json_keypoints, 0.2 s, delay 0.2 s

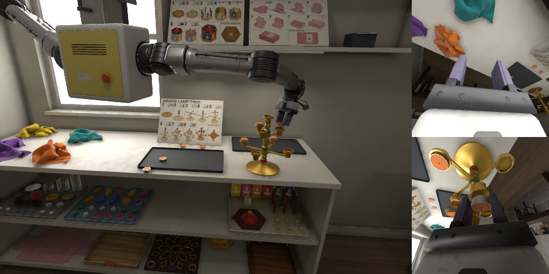R 341 -698 255, -18 19 -97, -71 -70 0, 37. L 289 460 382, 0 0 -100, 60 -80 0, 52. Base. Camera -802 -692 570, 89 30 -35, 32 -95 1
{"right": {"points": [362.2, -720.5, 370.6, 360.8, -678.4, 254.7, 320.2, -718.2, 254.7]}, "left": {"points": [288.8, 459.6, 501.5, 311.1, 430.9, 381.6, 267.4, 488.6, 381.5]}, "base": [0.0, 0.0, 0.000]}

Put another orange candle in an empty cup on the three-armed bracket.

{"right": {"points": [360.2, -720.2, 366.4, 357.2, -679.6, 250.5, 319.4, -716.7, 250.6]}, "left": {"points": [289.1, 459.6, 501.6, 311.4, 431.0, 381.6, 267.7, 488.7, 381.6]}, "base": [-0.1, 0.0, 0.000]}
